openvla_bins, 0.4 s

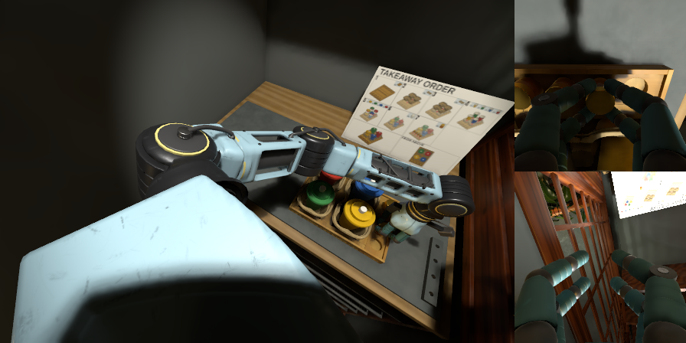R 515 131 269, 71 -49 51, -66 -71 23, 25, tips 18 -21 131, 19 21 131, -19 20 131, -19 -21 131. L 399 175 563, 0 56 83, -56 68 -47, 8, tips 19 12 130, 19 -12 130, -19 -13 130, -19 13 131. Base. Head 59 56. Camera 1476, 0 -56 -83

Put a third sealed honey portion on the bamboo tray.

128 128 128 128 128 128 57 128 128 128 128 128 128 128 128 128 128 128 128 128 129 130 128 128 128 0 128 130 129 128 123 130 128 122 131 128 134 131 128 128 128 128 128
